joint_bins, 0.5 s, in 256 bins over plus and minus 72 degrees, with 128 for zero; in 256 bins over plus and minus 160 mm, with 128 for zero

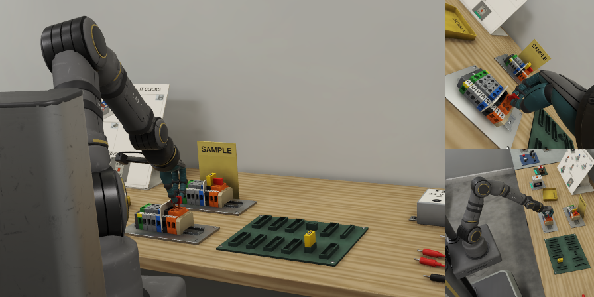R joints -29 28 -26 111 14 1 7, 569 40 85, 12 2 -99, 98 -17 11, 3, tips 12 32 104, 19 47 105, 6 47 105. Torso joints 500. Base. Camera -842 -444 555, 94 25 -24, 24 -97 -7

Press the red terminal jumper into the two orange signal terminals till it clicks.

130 129 130 128 128 126 128 0 128 128 128 128 128 128 128 128 128 128 128 128 128
